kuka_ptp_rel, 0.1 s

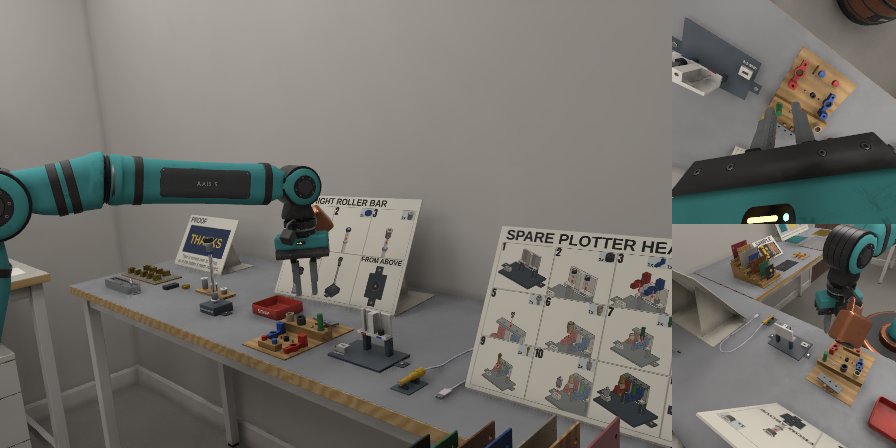R joints 1 11 87 0 81 -62, 777 -15 131, 1 0 -100, -87 48 -1, 23. Camera 286 -1141 491, 45 88 -18, 88 -46 -8

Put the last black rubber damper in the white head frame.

PTP_REL {A1 -0.95, A2 -0.43, A3 1.59, A4 0.08, A5 -0.99, A6 -1.75}
